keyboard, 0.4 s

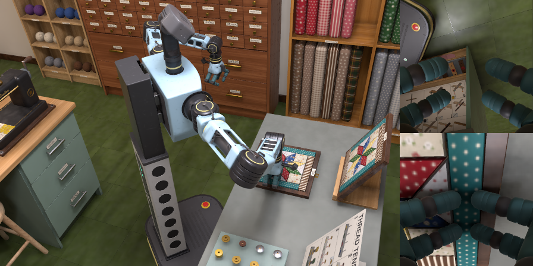R 174 1235 1124, 0 100 0, -38 0 -92, 8, tips 19 -12 109, 19 12 109, -19 11 109, -19 -12 109. L -22 1165 1755, 0 100 0, 63 0 78, 30, tips 19 23 109, 19 -23 109, -19 -23 109, -19 23 109. Base. Camera 1250, -6 64 76, 100 10 0

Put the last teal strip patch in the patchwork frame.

R> r14 index 0 -1 1 ring 0 -1 1 L> x1
